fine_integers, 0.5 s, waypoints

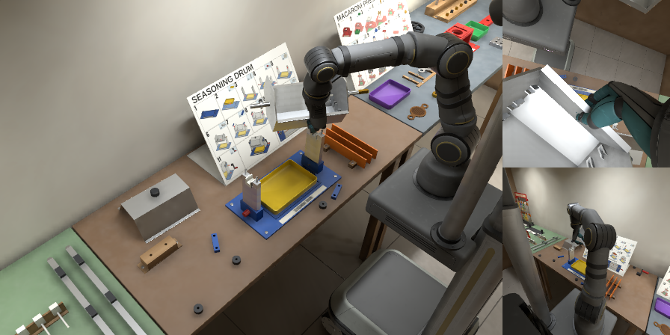R 342 264 301, 58 -39 -72, -60 39 -70, 0, tips 13 33 104, 21 43 106, 4 44 106. Base. Camera -240 1039 1116, 50 -48 -72, -69 -72 -1
34249,26441,30052,-12497,23052,-9426,0,1304,3311,10408,2090,4286,10576,438,4367,10561,0,0,0

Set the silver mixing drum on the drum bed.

33539,29556,18300,-17484,17420,-7534,6,1869,6482,8526,1390,2289,9477,333,2858,9656,0,-24,0
